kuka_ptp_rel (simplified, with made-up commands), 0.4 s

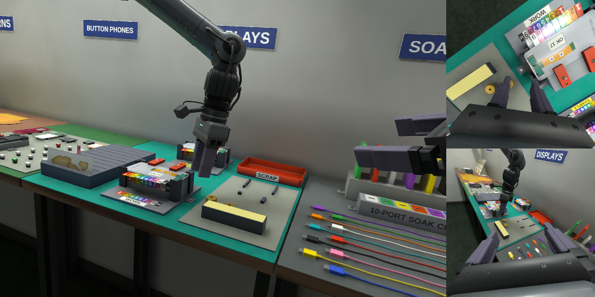R joints -66 48 -24 143 9 6 154, 173 -89 250, 69 68 -26, 72 -58 38, 94. L joints 76 42 -114 107 -69 -18 107, 352 250 87, -9 12 -99, 75 67 1, 42. Torso joints 592. Base. Camera -270 28 316, 93 26 -25, 29 -95 10

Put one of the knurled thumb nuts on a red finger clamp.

L: PTP_REL {A1 -3.75, A2 1.39, A3 3.03, A4 0.68, A5 3.68, A6 -2.84, A7 13.65}
